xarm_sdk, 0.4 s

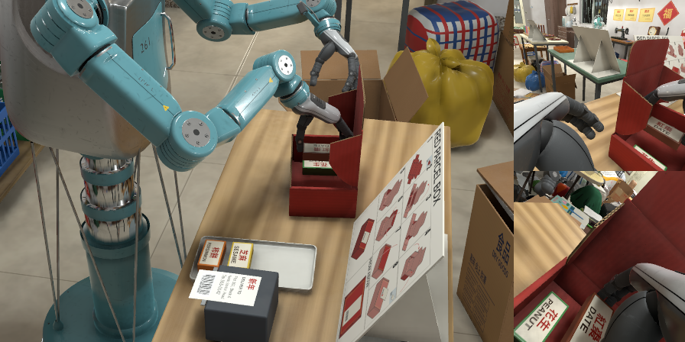R 507 -2 95, 0 0 -100, 99 14 0, 75, tips 15 2 125, 21 93 126, 4 93 125. L 502 181 154, -22 -67 -71, -95 31 0, 68, tips 15 -5 124, 21 -88 125, 4 -88 125. Base. Camera 660 -1488 1020, -16 82 -55, 98 20 0
right.set_servo_cartesian([506.7, -2.1, 95.4, -179.9, -0.1, 98.3])
right.set_gripper_position(668)
right.move_thumb(15.3, 2.2, 124.7)
right.move_index(20.6, 92.5, 125.9)
right.move_middle(3.7, 92.7, 125.1)
left.set_servo_cartesian([502.1, 180.7, 154.1, 179.9, -45.0, -107.7])
left.set_gripper_position(598)
left.move_thumb(15.3, -5.4, 124.1)
left.move_index(21.1, -87.7, 125.2)
left.move_middle(3.7, -88.3, 125.0)
base.move(0.0, 0.0, 0.0)

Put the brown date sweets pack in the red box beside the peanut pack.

right.set_servo_cartesian([508.5, -2.1, 42.9, -180.0, -0.2, 98.3])
right.set_gripper_position(535)
right.move_thumb(15.3, 14.3, 124.9)
right.move_index(21.2, 84.3, 126.0)
right.move_middle(3.8, 87.5, 124.4)
left.set_servo_cartesian([502.1, 180.6, 154.2, 179.9, -45.0, -107.7])
left.set_gripper_position(602)
left.move_thumb(15.4, -5.2, 124.1)
left.move_index(21.1, -87.9, 125.2)
left.move_middle(3.7, -88.5, 125.0)
base.move(-0.2, 0.2, 0.0)
